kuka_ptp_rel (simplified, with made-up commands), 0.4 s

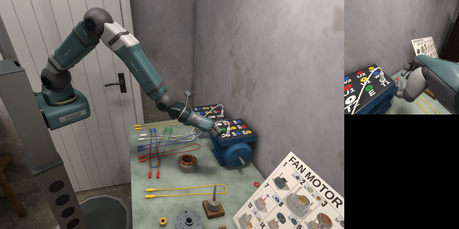R joints 59 45 101 -25 49, 447 -569 194, 64 -17 -75, -11 -99 13, 8, tips 18 30 106, 18 63 108, 7 44 74. Torso joints 754. Base. Camera -112 -967 657, 56 67 -49, 75 -66 -3

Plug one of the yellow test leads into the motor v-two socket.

PTP_REL {A1 1.03, A2 -1.28, A3 -1.83, A4 11.29, A5 -15.07}
GRIP(8.8)
